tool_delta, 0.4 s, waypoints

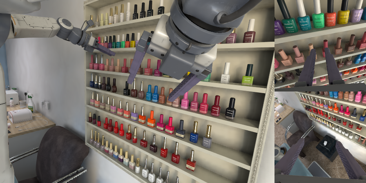R 33 44 304, -21 60 77, 94 35 -2, 80. L -138 -45 816, 73 35 58, 62 -1 -78, 22. Camera 1507, 1 18 98, 100 -5 0

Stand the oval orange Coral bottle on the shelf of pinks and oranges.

R500500500 L604536462501509500500
